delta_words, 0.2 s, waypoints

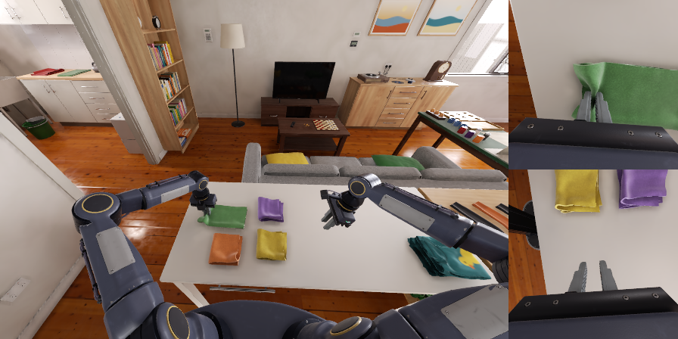R 280 595 356, -25 97 1, 4 0 100, 22. L -234 719 491, 0 100 0, 100 0 -10, 8. Base. Camera 1595, 0 66 75, 100 0 0

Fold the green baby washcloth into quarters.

R right 0 L right 4 up 17 near 1 tipaway 0 close 3 B500500500
